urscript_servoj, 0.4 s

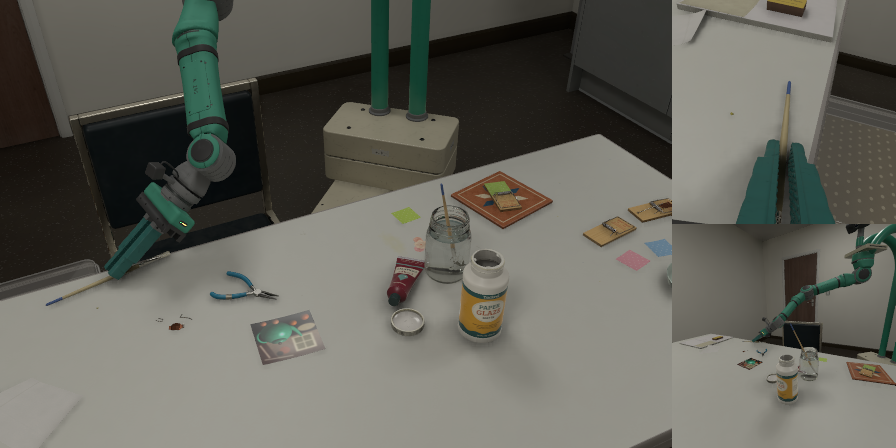R joints 24 78 -122 56 29 -54 109, 936 -123 19, 68 -45 -57, -56 -83 0, 10. Camera 1668 642 823, -74 -32 -60, -37 93 -4
servoj([0.4236, 1.3530, -2.1363, 0.9782, 0.5148, -0.9438, 1.9068])
rq_move(235)

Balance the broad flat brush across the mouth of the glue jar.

servoj([0.4273, 1.3591, -2.1316, 0.9889, 0.5171, -0.9509, 1.9027])
rq_move(255)
